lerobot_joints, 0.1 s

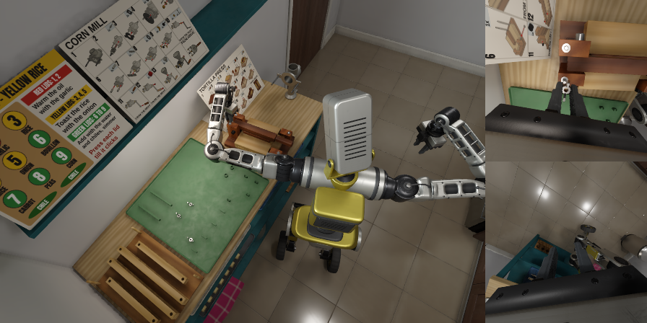R joints 102 81 -75 124 -72 110 -68, 310 -330 217, 0 1 -100, -91 -42 0, 34. L joints 59 90 -42 88 -90 108 -26, 339 551 187, -1 -1 -100, -40 -92 1, 15. Torso joints 397. Base. Camera -470 167 1279, 46 20 -87, 25 -96 -9
{"right_j1.pos": 102.0, "right_j2.pos": 81.1, "right_j3.pos": -75.3, "right_j4.pos": 124.4, "right_j5.pos": -72.4, "right_j6.pos": 110.2, "right_j7.pos": -68.0, "right_grip.pos": 31, "left_j1.pos": 59.4, "left_j2.pos": 90.4, "left_j3.pos": -41.6, "left_j4.pos": 87.8, "left_j5.pos": -90.2, "left_j6.pos": 108.1, "left_j7.pos": -25.8, "left_grip.pos": 13, "t1.pos": 396.7, "forward.pos": 0.0, "left.pos": 0.0, "turn_left.pos": 0.0}

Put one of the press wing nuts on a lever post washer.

{"right_j1.pos": 102.0, "right_j2.pos": 81.1, "right_j3.pos": -75.3, "right_j4.pos": 124.4, "right_j5.pos": -72.4, "right_j6.pos": 110.2, "right_j7.pos": -68.0, "right_grip.pos": 31, "left_j1.pos": 63.7, "left_j2.pos": 78.1, "left_j3.pos": -38.8, "left_j4.pos": 81.8, "left_j5.pos": -99.9, "left_j6.pos": 114.2, "left_j7.pos": -16.8, "left_grip.pos": 0, "t1.pos": 396.7, "forward.pos": 0.0, "left.pos": 0.0, "turn_left.pos": 0.0}
